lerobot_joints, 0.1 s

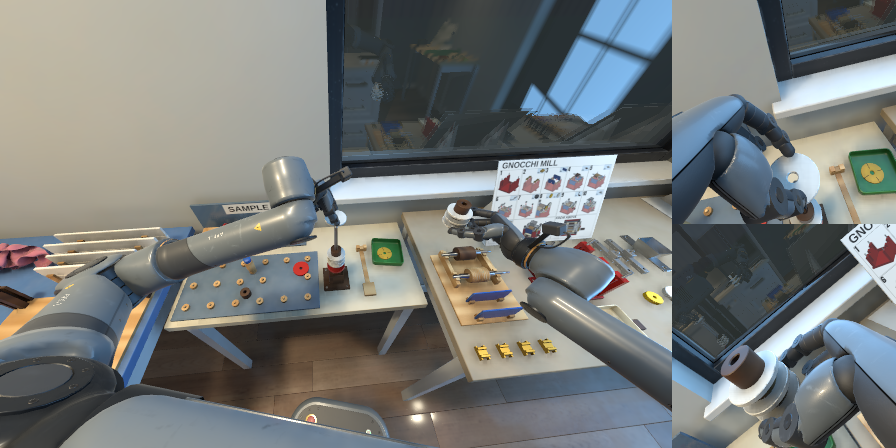R joints -10 76 -15 126 34 -10 115, 549 -230 309, 32 89 -34, 92 -38 -13, 31, tips 16 13 123, 26 77 125, 6 45 63, -14 43 56. L joints 36 51 -42 134 32 -89 100, 530 78 318, 9 -41 -91, -92 -38 8, 22, tips 16 -18 123, 26 -69 124, 6 -45 63, -14 -42 57. Torso joints 728. Head 8 47. Camera 130 10 715, 67 10 -73, 15 -99 0
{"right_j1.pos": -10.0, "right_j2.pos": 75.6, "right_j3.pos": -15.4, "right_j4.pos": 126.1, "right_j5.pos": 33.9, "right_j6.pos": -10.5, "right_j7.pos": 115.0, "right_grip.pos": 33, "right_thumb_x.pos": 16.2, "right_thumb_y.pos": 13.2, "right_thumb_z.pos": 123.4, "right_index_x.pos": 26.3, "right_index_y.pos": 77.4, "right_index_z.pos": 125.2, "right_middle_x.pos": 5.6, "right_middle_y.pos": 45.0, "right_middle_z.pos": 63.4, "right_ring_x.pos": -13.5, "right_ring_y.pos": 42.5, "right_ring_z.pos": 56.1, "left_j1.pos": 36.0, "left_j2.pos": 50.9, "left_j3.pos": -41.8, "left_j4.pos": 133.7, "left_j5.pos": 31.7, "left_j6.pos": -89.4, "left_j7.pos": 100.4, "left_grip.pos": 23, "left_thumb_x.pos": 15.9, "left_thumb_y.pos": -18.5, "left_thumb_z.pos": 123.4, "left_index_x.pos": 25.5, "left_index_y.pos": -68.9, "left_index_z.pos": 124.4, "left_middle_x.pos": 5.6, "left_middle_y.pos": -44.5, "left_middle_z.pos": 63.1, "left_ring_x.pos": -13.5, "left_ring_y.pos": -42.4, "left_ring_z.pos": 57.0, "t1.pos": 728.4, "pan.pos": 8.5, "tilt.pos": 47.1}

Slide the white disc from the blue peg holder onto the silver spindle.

{"right_j1.pos": -10.0, "right_j2.pos": 75.6, "right_j3.pos": -15.3, "right_j4.pos": 126.1, "right_j5.pos": 33.8, "right_j6.pos": -10.5, "right_j7.pos": 115.0, "right_grip.pos": 18, "right_thumb_x.pos": 20.9, "right_thumb_y.pos": 40.4, "right_thumb_z.pos": 118.2, "right_index_x.pos": 24.3, "right_index_y.pos": 50.8, "right_index_z.pos": 118.8, "right_middle_x.pos": 5.6, "right_middle_y.pos": 45.0, "right_middle_z.pos": 63.4, "right_ring_x.pos": -13.4, "right_ring_y.pos": 42.6, "right_ring_z.pos": 56.1, "left_j1.pos": 34.5, "left_j2.pos": 50.6, "left_j3.pos": -43.4, "left_j4.pos": 133.0, "left_j5.pos": 29.2, "left_j6.pos": -87.6, "left_j7.pos": 100.7, "left_grip.pos": 7, "left_thumb_x.pos": 17.1, "left_thumb_y.pos": -27.2, "left_thumb_z.pos": 122.3, "left_index_x.pos": 24.5, "left_index_y.pos": -61.0, "left_index_z.pos": 122.5, "left_middle_x.pos": 5.6, "left_middle_y.pos": -44.6, "left_middle_z.pos": 63.0, "left_ring_x.pos": -13.4, "left_ring_y.pos": -42.4, "left_ring_z.pos": 56.9, "t1.pos": 728.5, "pan.pos": 8.4, "tilt.pos": 47.1}
